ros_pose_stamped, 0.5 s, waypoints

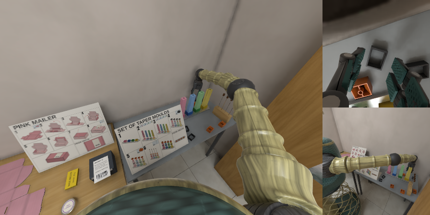R 992 -496 69, 0 0 -100, -28 -96 0, 51. Base. Camera 133 -13 721, 73 -11 -67, -15 -99 0
pose: {position: {x: 0.9921, y: -0.4961, z: 0.0693}, orientation: {x: 0.990, y: -0.140, z: -0.002, w: 0.000}}
gripper: {position: 0.0513}
base: {forward: 0.0000, left: 0.0000, turn_left: 0.000}

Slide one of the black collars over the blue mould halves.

pose: {position: {x: 0.9916, y: -0.4972, z: 0.0239}, orientation: {x: 0.990, y: -0.139, z: 0.001, w: 0.000}}
